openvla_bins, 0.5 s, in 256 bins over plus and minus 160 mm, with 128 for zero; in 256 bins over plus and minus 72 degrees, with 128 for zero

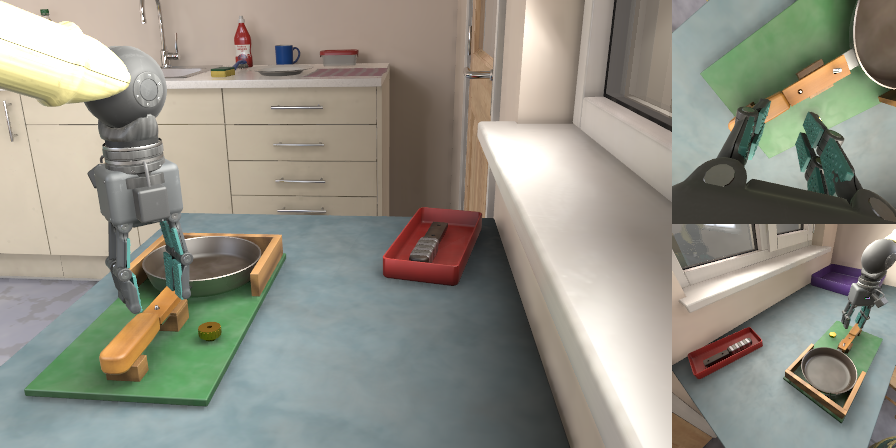R -217 73 737, 3 94 33, 82 -22 53, 46. Camera 409, -3 -94 -33

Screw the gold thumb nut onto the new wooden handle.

147 126 137 125 44 98 105
